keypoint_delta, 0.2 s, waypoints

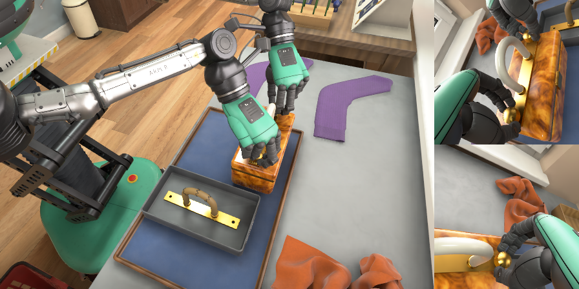R 70 422 320, 1 100 1, 64 0 -77, 20, tips 14 29 124, 24 63 125, 6 65 125, -10 41 56, -22 42 51. L 129 423 462, 0 100 -1, -27 1 96, 20, tips 17 -29 124, 24 -64 125, 6 -64 125, -9 -42 57, -22 -41 52. Camera 1270, -2 78 63, 100 3 0

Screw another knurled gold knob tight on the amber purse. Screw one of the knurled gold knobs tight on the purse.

R501500500481501486511501512t500498500i500502500m500501500r500500500l501499501 L499500499487501499515501502t500501500i500497500m500499500r499500500l500500501
